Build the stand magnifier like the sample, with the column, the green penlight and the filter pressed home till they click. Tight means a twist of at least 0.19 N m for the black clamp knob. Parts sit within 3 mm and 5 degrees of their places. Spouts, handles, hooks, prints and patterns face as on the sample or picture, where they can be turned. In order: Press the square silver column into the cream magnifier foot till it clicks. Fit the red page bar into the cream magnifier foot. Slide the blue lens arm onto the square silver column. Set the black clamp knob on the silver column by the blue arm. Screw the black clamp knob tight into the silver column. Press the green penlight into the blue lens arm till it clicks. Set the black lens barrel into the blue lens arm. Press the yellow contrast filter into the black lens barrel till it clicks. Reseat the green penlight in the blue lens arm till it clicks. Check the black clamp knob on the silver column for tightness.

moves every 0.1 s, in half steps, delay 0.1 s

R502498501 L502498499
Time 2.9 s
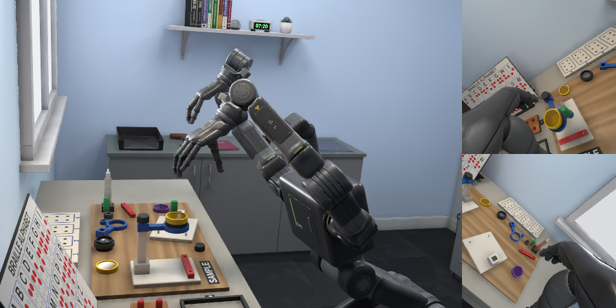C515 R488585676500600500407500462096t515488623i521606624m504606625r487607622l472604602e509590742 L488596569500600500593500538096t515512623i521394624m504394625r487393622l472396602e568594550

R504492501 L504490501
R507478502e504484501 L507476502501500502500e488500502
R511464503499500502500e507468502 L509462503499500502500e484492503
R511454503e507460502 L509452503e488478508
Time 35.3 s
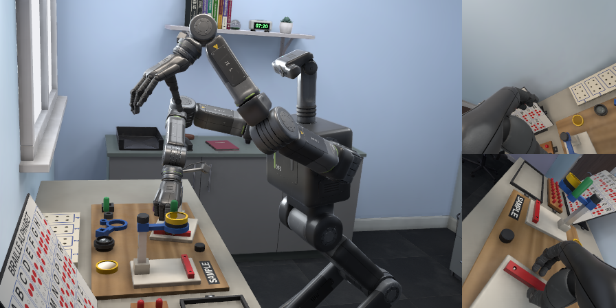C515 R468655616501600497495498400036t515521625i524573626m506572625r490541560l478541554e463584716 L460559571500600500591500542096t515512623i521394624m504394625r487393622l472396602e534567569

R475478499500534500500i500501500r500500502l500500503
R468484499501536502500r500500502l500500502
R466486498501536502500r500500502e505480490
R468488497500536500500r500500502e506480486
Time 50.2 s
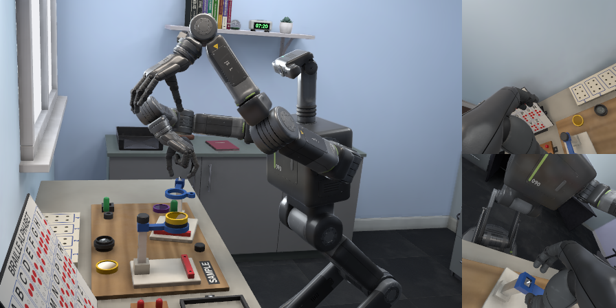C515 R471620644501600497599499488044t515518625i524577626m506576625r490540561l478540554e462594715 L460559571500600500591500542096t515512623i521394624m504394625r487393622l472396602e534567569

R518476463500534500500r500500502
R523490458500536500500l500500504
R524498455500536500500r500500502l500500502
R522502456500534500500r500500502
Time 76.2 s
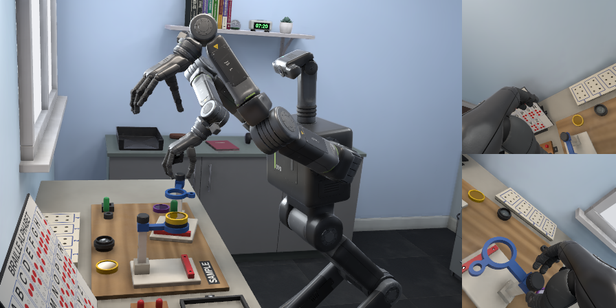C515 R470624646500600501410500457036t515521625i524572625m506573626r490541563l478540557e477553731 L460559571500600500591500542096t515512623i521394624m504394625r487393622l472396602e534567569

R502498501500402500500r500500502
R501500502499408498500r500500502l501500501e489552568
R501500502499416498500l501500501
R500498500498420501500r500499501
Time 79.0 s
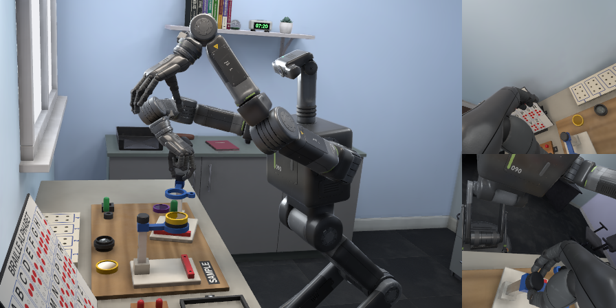C515 R470624646500600501587501451024t513526625i524565626m506565626r490540565l479539559e463585729 L460559571500600500591500542096t515512623i521394624m504394625r487393622l472396602e534567569

R501498502498604501500i499495499e521476590
R502498501498602501500i499494499m500493498r500500497l501500497
R504496501498600501500t503512497r500500497e529456560
R502496499498592501500i499494498r500500497l501501498e532440543
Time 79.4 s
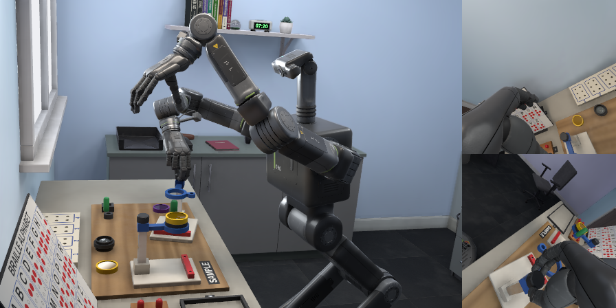C515 R470624646500600501529501404023t514528624i524565626m507566625r490540561l479539555e468578745 L460559571500600500591500542096t515512623i521394624m504394625r487393622l472396602e534567569

R502496499498584501500r500500497l500500498
R502496501500580500500
R504496501500580500500r500501497l500500498e524438491
R504496499500580500500
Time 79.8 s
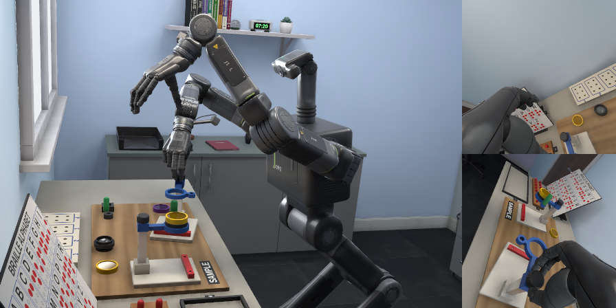C515 R470624646500600500469500405023t515528624i524566625m507566626r491540558l479540553e474565747 L460559571500600500591500542096t515512623i521394624m504394625r487393622l472396602e534567569

R504496499500584500500
R502496499501588502500r499501499l500501499
R502498499501592502500
R504496499500600500500
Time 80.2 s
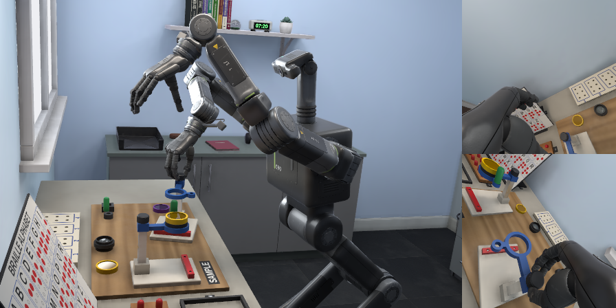C515 R470625646500600500417500444023t515528624i524566625m507565626r490541557l479541551e477554736 L460559571500600500591500542096t515512623i521394624m504394625r487393622l472396602e534567569

R502496499502602499500r500502499l500501499e518456394
R502498499502604501500
R502496499502606501500e524474393
R502496499502606499500
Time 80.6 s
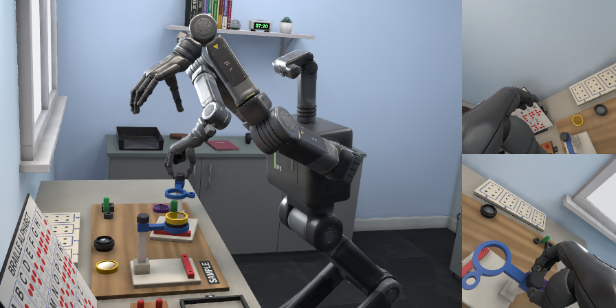C515 R470625646500600500401500517023t515528624i524565625m507565626r490543556l478542551e481546714 L460559571500600500591500542096t515512623i521394624m504394625r487393622l472396602e534567569

R502496499502604499500
R502498501500604500500e514506423
R502498501500598500500
R502496501502586499500
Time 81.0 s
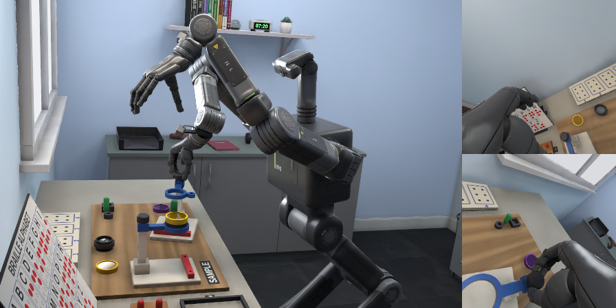C515 R470625646500600499441500581023t514528624i524565625m507565626r490543556l478542551e484547698 L460559571500600500591500542096t515512623i521394624m504394625r487393622l472396602e534567569

R502496501501562498500
R501496502499532498500
hold
R502496501
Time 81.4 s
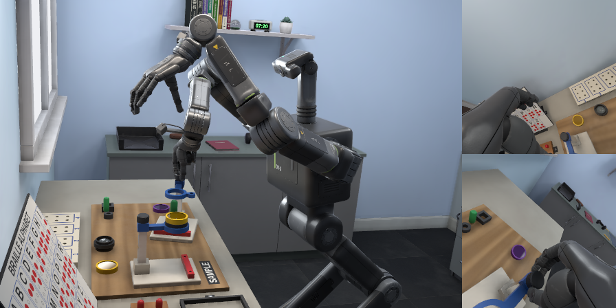C515 R470625646500600500466500594023t514528624i524565625m507565626r490543556l478542551e484549694 L460559571500600500591500542096t515512623i521394624m504394625r487393622l472396602e534567569

hold
R501496502500496500500t501507499i499497500m500496499
R501496504500492500500t500501500i500499500m500499500
R501496504500480500500t500499500i500501500m500501500
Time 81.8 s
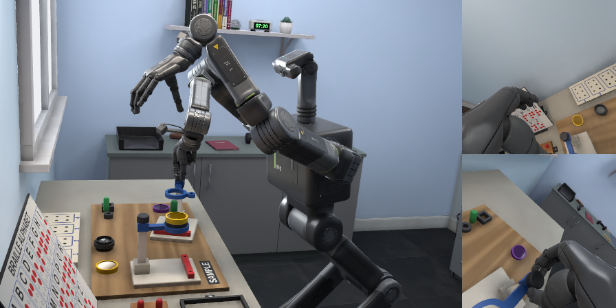C515 R470624646500600500464500593024t515527625i524566626m507566626r490543556l478542551e484549695 L460559571500600500591500542096t515512623i521394624m504394625r487393622l472396602e534567569

R501498504500462500500t500499500i500502500m500502500
R499498504500440500500t500498500i500502500m500502500e502486527
R501498502500416500500i500503500m500503500
R502498501500400500500t499496499i500504499m500506499r500499502l500499501
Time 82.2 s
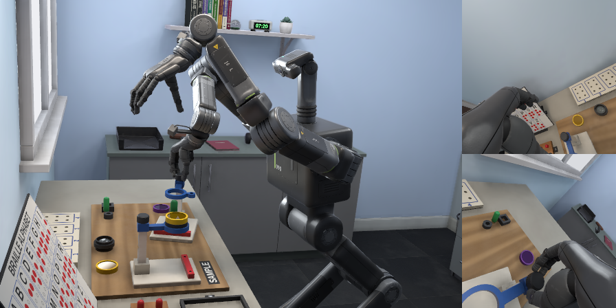C515 R470624646501600500427500568029t515524625i524568626m507568626r490543556l478542551e484547701 L460559571500600500591500542096t515512623i521394624m504394625r487393622l472396602e534567569

R501498502500396500500i500504500r500498506l500498505e486496577
R501498502500396500500t500498500m500503500r500499504l500499504
R502498501500396500500r500497504l501499506e479516596
R502498501498396501500r500498504
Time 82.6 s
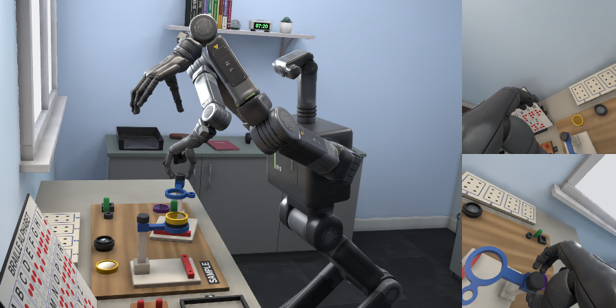C515 R470625646501600501400501496037t515521624i524572626m507573626r490541561l478540556e480548719 L460559571500600500591500542096t515512623i521394624m504394625r487393622l472396602e534567569

R502498501498394501500m500499500l501499504e478542607
R501498502500398500500l500500502
R501498502500406500500r500501502l500500501
R502500501500412500500e487552567
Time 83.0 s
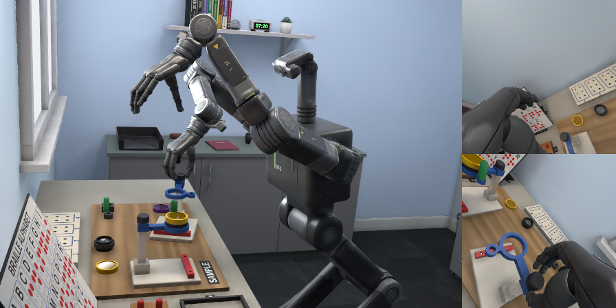C515 R470624646500600501431500427036t515521625i524572626m507572626r490540565l479539559e475558740 L460559571500600500591500542096t515512623i521394624m504394625r487393622l472396602e534567569

R501498502500418500500
R500498500500420500500
R502500499500420500500
R502498499500420500500
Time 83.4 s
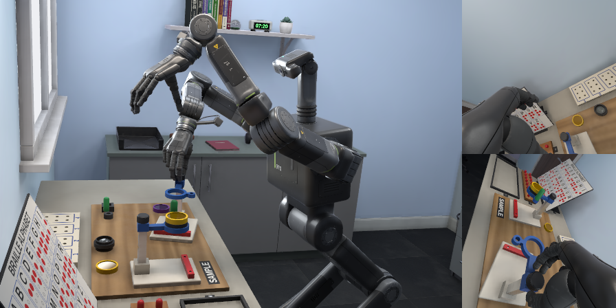C515 R470624646500600501485501401036t515521625i524572626m507572626r490540566l479539559e472569747 L460559571500600500591500542096t515512623i521394624m504394625r487393622l472396602e534567569

R501498502500418500500
R502500501500412500500
R504500501500404500500
R502498499500398500500e474538433
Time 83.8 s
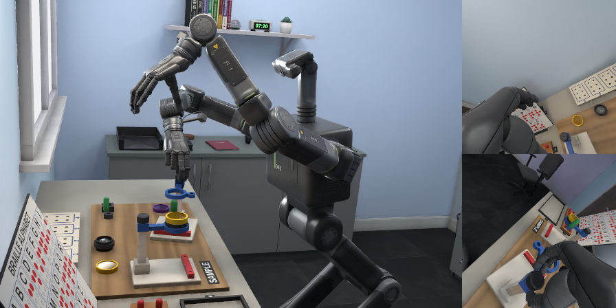C515 R470624646500600501549501413036t515521625i524572626m507572626r490540566l479539559e466581741 L460559571500600500591500542096t515512623i521394624m504394625r487393622l472396602e534567569

R502498499500394500500
R504498499500394500500e484514407
R504500501501394502500
R502498501501404502500
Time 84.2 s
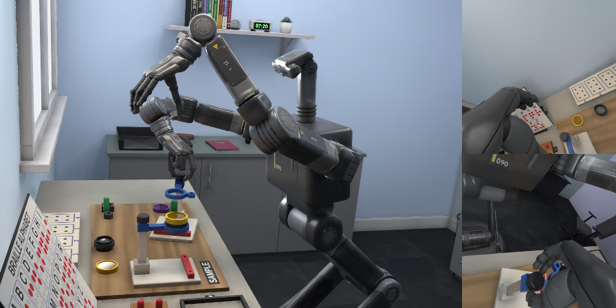C515 R470624646500600500596500474036t515521625i524572626m507572626r490540566l479539559e463585723 L460559571500600500591500542096t515512623i521394624m504394625r487393622l472396602e534567569

R502500499501414502500e502500418
R500498500501442502500
R501496502502474501500
R501498504
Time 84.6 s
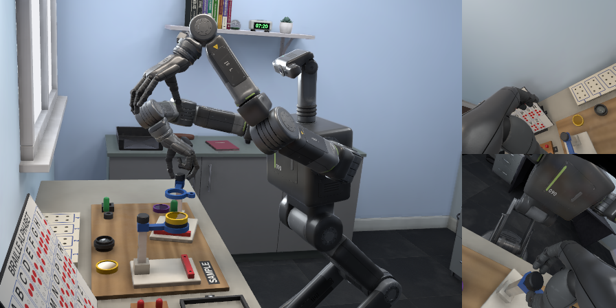C515 R470624646501600500599500517036t515521625i524572626m507572626r490540566l479539559e463585711 L460559571500600500591500542096t515512623i521394624m504394625r487393622l472396602e534567569

hold
hold
hold
R502498499498504501500t500504500i500496500m500496500
R502498501498510501500t500506500i500494500m500494500
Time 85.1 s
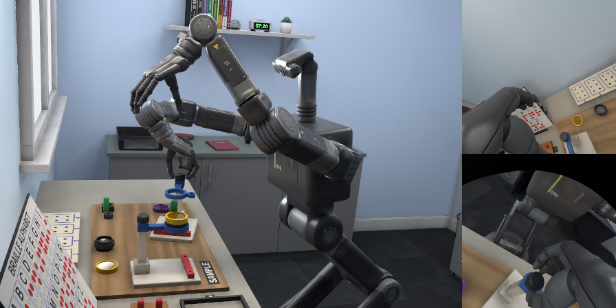C515 R470624646500600500599500517036t515521625i524572626m507572626r490540566l479539559e463585711 L460559571500600500591500542096t515512623i521394624m504394625r487393622l472396602e534567569

R501498502500516500500i500494500m500494500
R501498502500524500500t500501500i500494500m500494500
R502498501500540500500t501499500i500494500m500494500
R502498501500558500500t501503499i499498499m500499499e499496552
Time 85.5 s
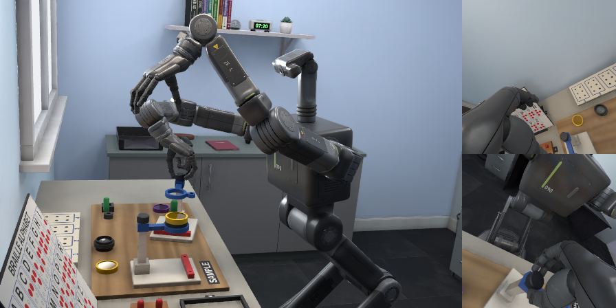C515 R470624646500600500600500502026t514525625i524565626m507565626r490540566l479539559e463586716 L460559571500600500591500542096t515512623i521394624m504394625r487393622l472396602e534567569

R501498502500580500500t501509498i499498499m499498498r500500499l500500499
R499498502500596500500t502514497i499497499m499497498r500500497l500500497
R501498504498602501500t502514497i499495499m500495498l501500497e513484590
R503498503498602501500t502512497i499494498m500494498r500500497
